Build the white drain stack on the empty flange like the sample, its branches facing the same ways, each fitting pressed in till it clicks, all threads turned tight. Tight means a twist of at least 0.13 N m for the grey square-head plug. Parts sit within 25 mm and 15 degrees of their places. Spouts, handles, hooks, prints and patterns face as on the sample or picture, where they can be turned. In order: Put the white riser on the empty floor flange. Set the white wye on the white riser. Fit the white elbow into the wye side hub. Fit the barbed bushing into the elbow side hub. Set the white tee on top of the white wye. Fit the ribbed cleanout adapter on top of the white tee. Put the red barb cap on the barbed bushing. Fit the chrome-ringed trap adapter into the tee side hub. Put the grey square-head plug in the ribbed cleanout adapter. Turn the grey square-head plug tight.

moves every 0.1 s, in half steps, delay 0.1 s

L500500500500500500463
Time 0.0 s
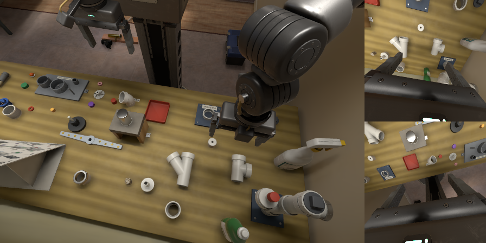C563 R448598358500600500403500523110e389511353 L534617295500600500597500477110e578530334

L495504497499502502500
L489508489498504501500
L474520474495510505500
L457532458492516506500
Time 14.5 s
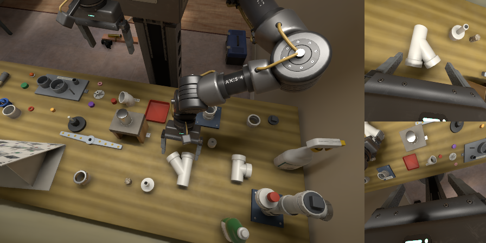C563 R448598358500600500403500523110e389511353 L497665297489587451402499520109e558572318

L495540480501500498500
L493548473
L492546475
L494532482
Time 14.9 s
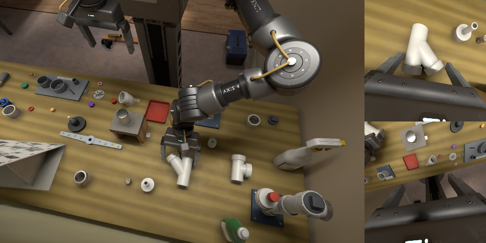C563 R448598358500600500403500523110e389510353 L496673293490587451402499519109e557577318

L498516491
hold
hold
hold
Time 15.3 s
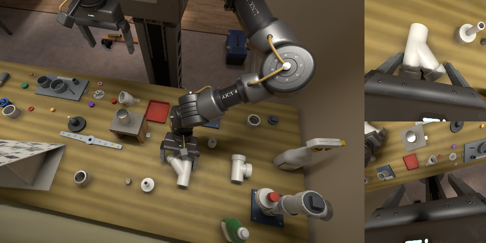C563 R448598358500600500403500523110e389510353 L495676291490587451402499519109e556579318

hold
L500500500500502500476
hold
L500500500500500500500
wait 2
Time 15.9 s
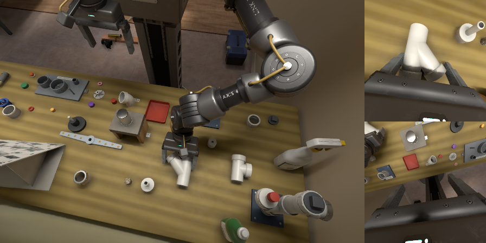C563 R448598358500600500403500523110e389511353 L495676291489587451402499520099e557579318

hold
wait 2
L499488502
L499476502502500501500
L503456505506500500500
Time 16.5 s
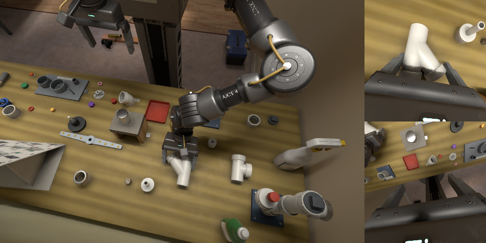C563 R448598358500600500403500523110e389511353 L495675292490587452402499520098e557579318

L505444514515500498500e497446489
L508440525526500495500
L513446537536500491500
L519452544540500490500
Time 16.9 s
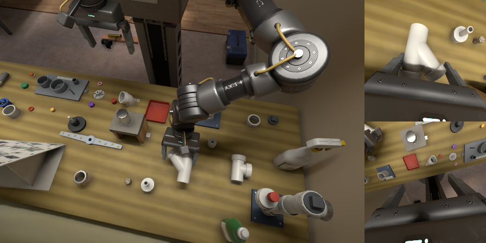C563 R449598358500600500403500523110e389511353 L496666294490591460402498520098e557571317

L522456549540500490500
L523458554540500490500
L524458556542500490500
L524460558542500490500
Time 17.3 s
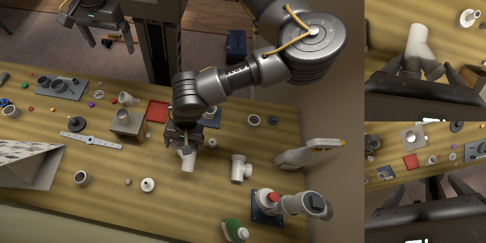C563 R448598358500600500403500523110e389511353 L500658303496599485402499519098e557561316

L524460558541500492500
L525462561541502492500e498468501
L527462563542502490500e494458498
L529464563542500490500e488462499
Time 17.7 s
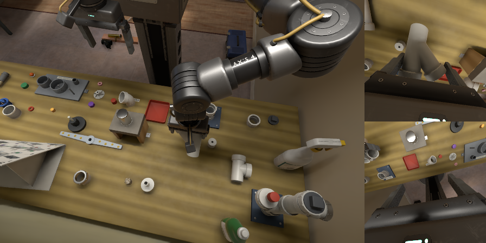C563 R448598358500600500403500523110e389511353 L505650315501599513402499519098e558556317

L527466563542500490500e494474498
L527468563542500490500e490474497
L529470563542500490500e488478497
L529470563542500490500
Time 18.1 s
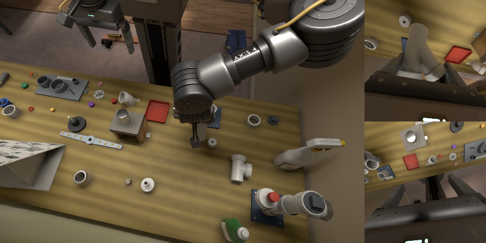C563 R448598358500600500403500523110e389511353 L510644327507592539402499519098e556549316

L529474563542500490500
L527480563542502490500e487510493
L525484561541500492500e479502492
L524494556541500492500e470510490
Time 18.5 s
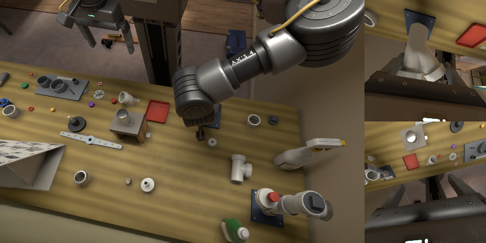C563 R448598358500600500403500523110e389511353 L516639339512577563402500519098e554549316

L521504547537500491500
L514514533531502494500
L506514516520500495500
L503510505511500497500
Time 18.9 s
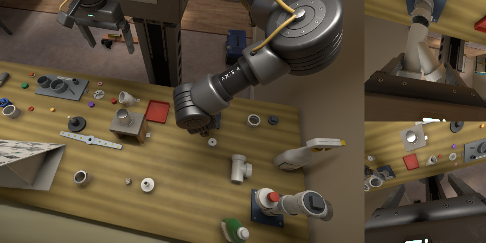C563 R448598358500600500403500523110e389511353 L520639349516557580402500520098e548553313

L501504502
hold
hold
L500508500
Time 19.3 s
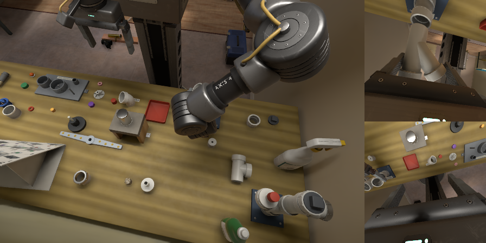C563 R448598358500600500403500523110e389511353 L520641349517553583402500520098e546556313

L500516500502500501500
L502520501
L500520500
L500518500
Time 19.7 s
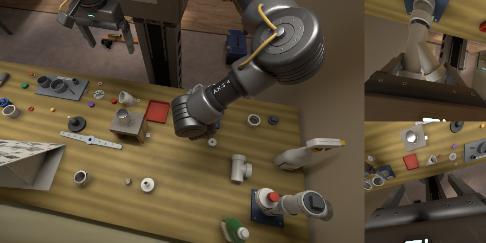C563 R448598358500600500403500523110e389511353 L520643349516553583402500520098e545558312

L500518500
hold
hold
hold
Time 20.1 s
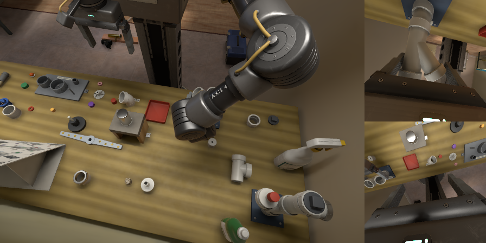C563 R448598358500600500403500523110e389511353 L521647349517553583402499520098e544560312

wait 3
L499498502
hold
hold
L499506502
L499514502
L499520504
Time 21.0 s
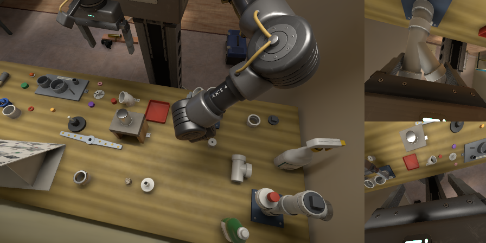C563 R448598358500600500403500523110e389511353 L521647349517553583402499520098e544560312

L501520504
L501522504
L503524505
hold
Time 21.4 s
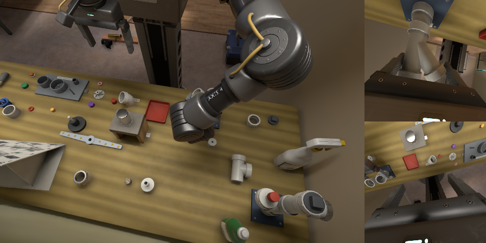C563 R448598359500600500403500523110e389511353 L520648349518552584402501520098e542562312

hold
L501518504
L501512504
L501508502
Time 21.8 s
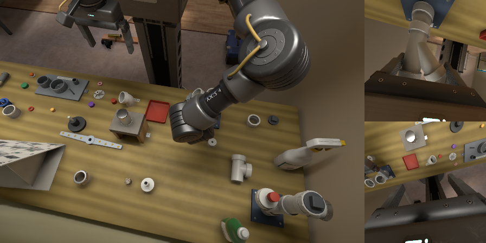C563 R448598359500600500403500523110e389511353 L520648349518551584402502520098e542562311

L499504502
L499502502
hold
hold
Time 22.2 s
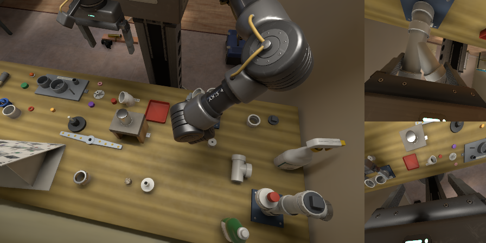C563 R448598358500600500403500523110e389511353 L521648349518552584402501520098e543562312

L500498500500500500500
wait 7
R499500502500500500462 L500500500500500500510
L500500500500500500506
hold
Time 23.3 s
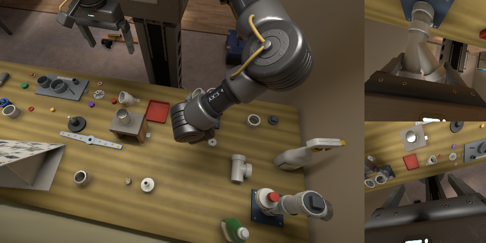C563 R448598358500600500403500523110e389511353 L521648349517551584402500520098e543562312

hold
hold
hold
R500502500 L498498499
R498508499500504500500 L497490495498500501500
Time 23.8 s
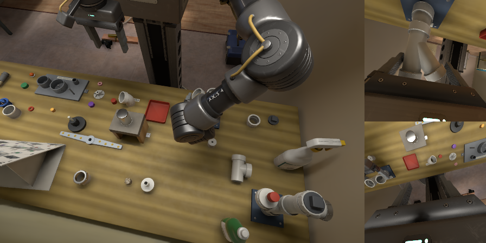C563 R448598358500600500403500523072e389511353 L521648349517551584402500520104e542562312

R496516501500510500500 L497478489
R491532504500518500500 L495460480498500501500
R486548505500526500500 L492440475498500501500e496438499
R482562506500530500500 L488416474489500503500e510406509
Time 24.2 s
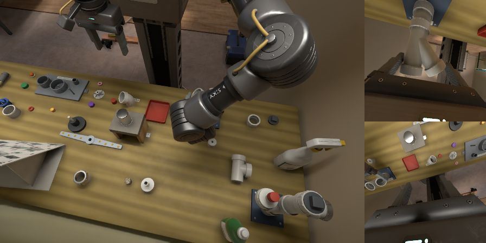C563 R448601358500600500404500529072e389513352 L520644347517553583402500520104e543559312

R480568507500534500500 L481400476479500503500e526394519
R477572508500534500500 L475400479470500504500e540396529
R482572506498534499500 L466408479463500507500e541410534
R482576504498534499500 L456414472459500508500e532418533
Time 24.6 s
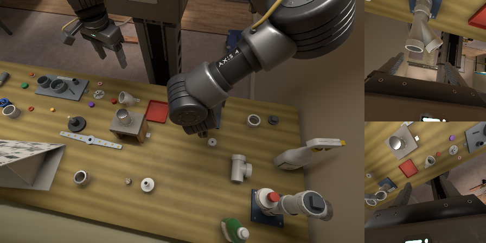C563 R444614360500600500413500550072e389523347 L517627342516563576402500520104e547540315

R482576504500534500500 L446424471459500508500e517426531
R480576505500534500500 L431434471461500508500
R480574505500534500500 L420446473461500508500
R482574506500534500500 L414458473461500508500
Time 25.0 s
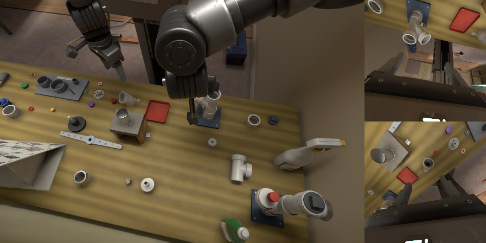C563 R441629360500600500427500568072e388535343 L507612337512583555402500520104e551525321

R484576504500534500500 L410472472458500510500
R487576503498534499500 L408484473460500510500
R487574503498534499500 L406494473460500510500e436472498
R489568503500532500500 L407502475461500508500e428474497
